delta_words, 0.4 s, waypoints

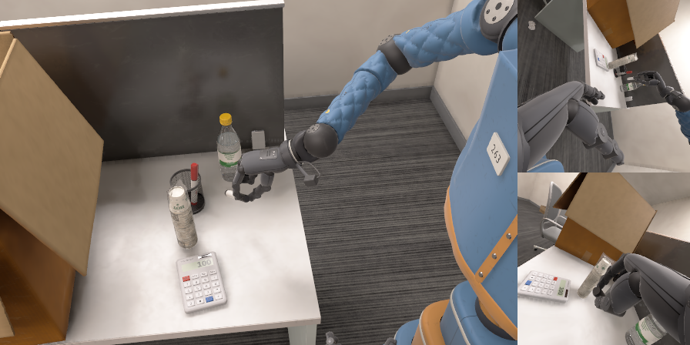R -70 820 775, -37 93 -5, -92 -37 10, 6, tips 15 30 123, 25 59 125, 6 45 64, -13 42 57. L 152 894 446, 28 -11 95, 85 -43 -30, 96, tips 17 13 122, 29 -106 123, 6 -107 125, -18 -107 121. Camera 1004, -3 70 72, 100 5 0

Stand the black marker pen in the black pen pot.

R left 53 up 31 away 25 tipnear 18 cw 18 tipright 2 close 6t504517495i499483493m500500500r500500500 L right 0 tipaway 0
